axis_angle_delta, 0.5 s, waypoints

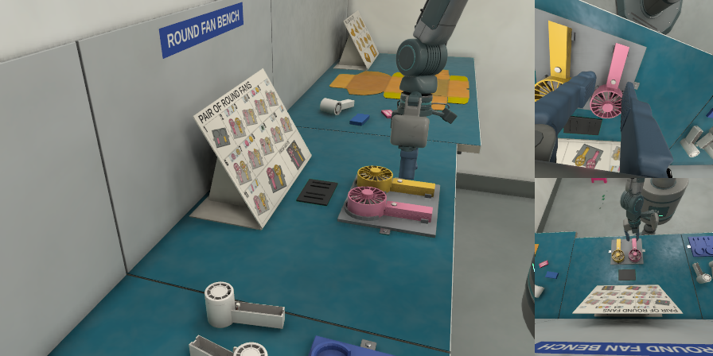R 434 -143 123, -2 14 -99, -13 98 14, 44. Base. Camera 260 798 594, 43 -77 -46, -88 -47 -3

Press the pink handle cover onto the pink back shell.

position: 0.3 -0.1 0.0; rotation: 0.77 0.03 0.64 0.4
base: 0.0 0.0 0.0
